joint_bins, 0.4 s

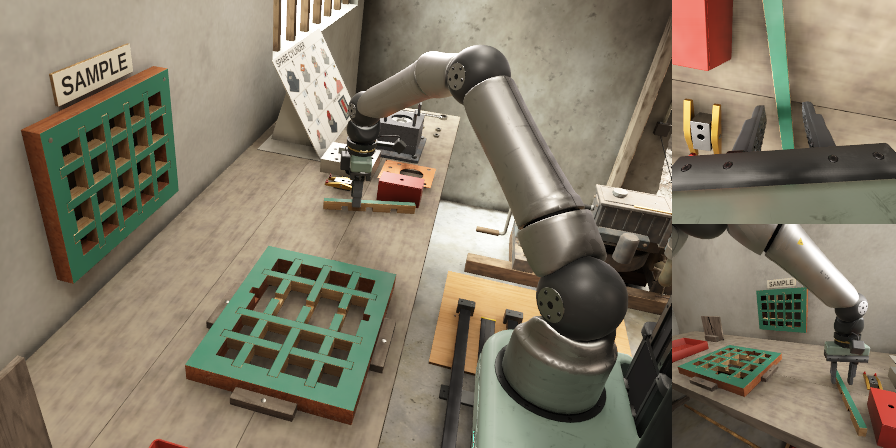R joints 54 51 7 73 -6 56 -61, 453 -485 35, 0 0 -100, -26 97 0, 40. Torso joints 487. Camera 253 676 690, 17 -83 -53, -97 -25 7

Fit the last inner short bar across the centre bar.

129 132 127 130 128 122 127 93 128
